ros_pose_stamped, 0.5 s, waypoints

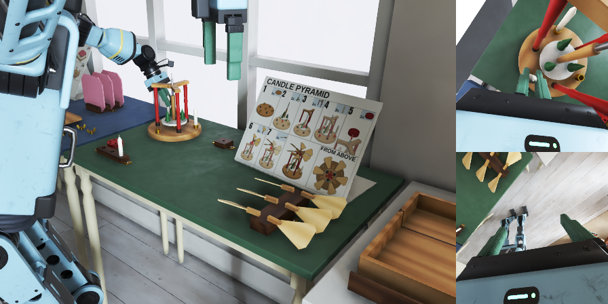R 352 -320 456, 0 0 -100, 0 -100 0, 110. L 462 633 94, 38 -31 -87, -63 -78 0, 13. Base. Camera 117 -992 613, 32 86 -41, 94 -34 0
right_pose: {position: {x: 0.3519, y: -0.3202, z: 0.4561}, orientation: {x: -1.000, y: 0.001, z: 0.000, w: 0.000}}
right_gripper: {position: 0.1100}
left_pose: {position: {x: 0.4622, y: 0.6328, z: 0.0942}, orientation: {x: 0.912, y: -0.323, z: 0.237, w: 0.085}}
left_gripper: {position: 0.0128}
base: {forward: 0.0000, left: 0.0000, turn_left: 0.000}

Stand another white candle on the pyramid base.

right_pose: {position: {x: 0.3519, y: -0.3207, z: 0.4563}, orientation: {x: -1.000, y: 0.000, z: 0.000, w: 0.001}}
left_pose: {position: {x: 0.4620, y: 0.6320, z: 0.0888}, orientation: {x: 0.910, y: -0.330, z: 0.236, w: 0.085}}
left_gripper: {position: 0.0000}
base: {forward: -0.0002, left: -0.0002, turn_left: 0.000}
